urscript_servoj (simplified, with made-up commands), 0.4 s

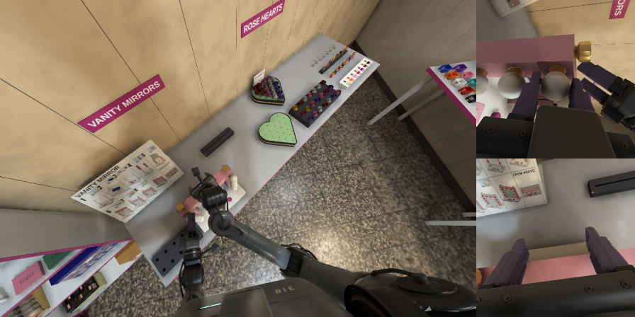R joints -1 -8 -53 103 41 -66 153, 408 129 298, 51 35 -79, 56 -83 0, 80. L joints -43 25 -40 113 49 13 84, 271 186 258, 98 3 -20, 20 -28 94, 42. Torso joints 740. Base. Head -10 68. Camera 216 -10 988, 37 -6 -93, -17 -98 0
right: servoj([-0.0168, -0.1361, -0.9196, 1.7915, 0.7116, -1.1445, 2.6773])
right: rq_move(39)
left: servoj([-0.7456, 0.4309, -0.7052, 1.9681, 0.8598, 0.2342, 1.4594])
left: rq_move(141)
set_torso([0.740])
set_base([0.000, 0.000, 0.0000])
set_head([-0.1754, 1.1878])

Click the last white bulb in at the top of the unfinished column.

right: servoj([-0.1853, -0.0889, -0.8011, 2.0079, 0.4725, -1.0916, 2.6054])
right: rq_move(12)
left: servoj([-0.7761, 0.4357, -0.7143, 1.9762, 0.8728, 0.2607, 1.4547])
left: rq_move(125)
set_base([0.000, 0.000, 0.0001])
set_head([-0.1732, 1.1871])
